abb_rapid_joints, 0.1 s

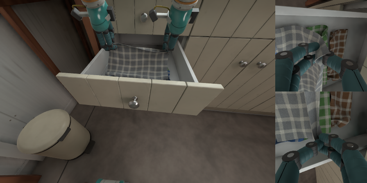R joints 115 46 -103 104 60 -62 94, 561 -66 734, 41 0 -91, 91 2 41, 0, tips 0 -4 146, 12 4 148, -12 1 145. L joints 117 61 -109 113 -123 55 93, 552 161 736, 42 0 -91, 91 -1 42, 0, tips 0 -1 144, 12 -11 145, -12 -4 146. Torso joints 374. Base. Head 7 49. Camera 172 9 893, 66 8 -75, 12 -99 0
T_ROB_R: MoveAbsJ [115.2,45.9,-102.7,103.6,60.4,-61.5,94.3], vmax, fine, tool0;
T_ROB_R: g_MoveTo 0.0;
T_ROB_R: Set_thumb [0.0,-3.9,145.7];
T_ROB_R: Set_index [11.5,4.3,148.1];
T_ROB_R: Set_middle [-11.5,0.9,145.1];
T_ROB_L: MoveAbsJ [116.6,60.7,-109.3,112.7,-123.4,55.1,93.0], vmax, fine, tool0;
T_ROB_L: g_MoveTo 0.0;
T_ROB_L: Set_thumb [0.0,-0.6,144.2];
T_ROB_L: Set_index [11.5,-10.8,144.6];
T_ROB_L: Set_middle [-11.5,-4.3,146.2];
Set_torso [374.1];
Set_base [0.0,0.0,0.0];
Set_head [6.9,48.7];

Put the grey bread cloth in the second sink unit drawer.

T_ROB_R: MoveAbsJ [115.0,45.9,-102.8,103.2,60.2,-61.4,94.2], vmax, fine, tool0;
T_ROB_R: Set_thumb [0.0,29.1,121.1];
T_ROB_R: Set_index [11.5,-26.2,129.0];
T_ROB_R: Set_middle [-11.5,-22.0,130.3];
T_ROB_L: MoveAbsJ [116.4,60.6,-109.3,112.2,-123.4,54.8,92.7], vmax, fine, tool0;
T_ROB_L: g_MoveTo 0.1;
T_ROB_L: Set_thumb [0.0,-29.2,122.6];
T_ROB_L: Set_index [11.5,9.3,134.1];
T_ROB_L: Set_middle [-11.5,20.2,131.6];
